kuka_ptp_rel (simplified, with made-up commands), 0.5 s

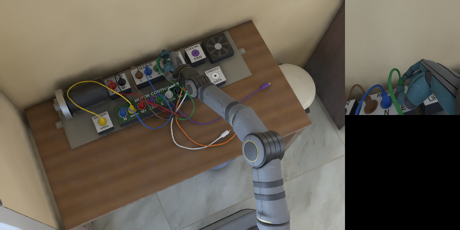R joints 22 60 32 68 -13 -2 45, 748 43 85, 45 64 -62, 83 -55 4, 3, tips 14 27 90, 15 48 92, 5 38 53. Torso joints 492. Base. Camera 89 265 1424, 32 -13 -94, -41 -91 -1

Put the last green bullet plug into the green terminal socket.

PTP_REL {A1 -2.24, A2 0.50, A3 -2.37, A4 -2.02, A5 0.99, A6 2.32, A7 0.63}
GRIP(0.0)
